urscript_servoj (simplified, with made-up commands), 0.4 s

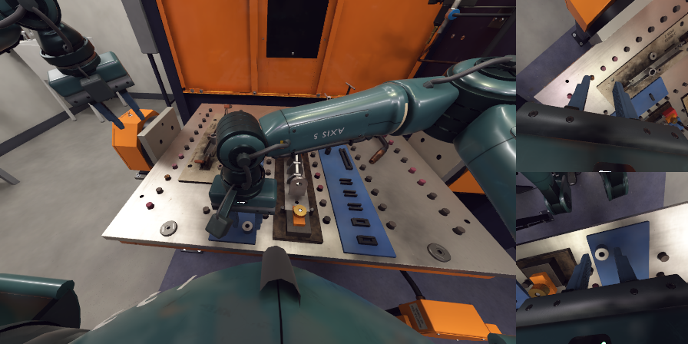R joints 102 7 -95 113 -80 82 -75, 294 47 43, -1 0 -100, 1 100 0, 38. L joints 108 68 -82 105 -86 99 -101, 457 341 187, 27 0 -96, 63 -76 18, 38. Torso joints 253. Base. Head 5 45. Camera 110 7 383, 70 6 -71, 9 -100 0
right: servoj([1.7751, 0.1185, -1.6596, 1.9709, -1.3995, 1.4280, -1.3006])
right: rq_move(167)
left: servoj([1.8893, 1.1825, -1.4395, 1.8381, -1.5036, 1.7313, -1.7708])
left: rq_move(167)
set_torso([0.253])
set_base([0.000, 0.000, 0.0000])
set_head([0.0875, 0.7848])

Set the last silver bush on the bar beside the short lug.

right: servoj([1.7483, 0.1083, -1.6998, 1.9771, -1.4504, 1.4039, -1.2853])
set_head([0.0850, 0.7841])
